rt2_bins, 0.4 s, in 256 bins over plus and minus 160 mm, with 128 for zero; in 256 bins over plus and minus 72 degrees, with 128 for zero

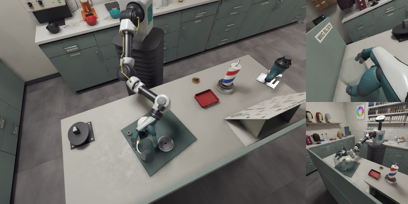R 342 -806 168, 37 -78 -50, -90 -43 0, 71, tips 15 6 124, 24 91 125, 7 92 125, -9 40 58, -21 39 53. Base. Camera 470 -988 841, -22 52 -82, 94 34 -4

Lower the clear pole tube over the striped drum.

0 153 150 180 128 128 139 107 128 128 128 128 128 128 128 128 128 127 129 127 128 129 127 128 128 128
